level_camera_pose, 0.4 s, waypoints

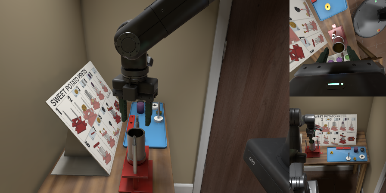R -25 292 474, 0 100 0, 95 0 -32, 60. Base. Camera 498, 0 43 91, 100 0 0
R494573368500600500595500468060 B500500500

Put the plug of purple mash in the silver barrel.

R494570390500600500595500468055
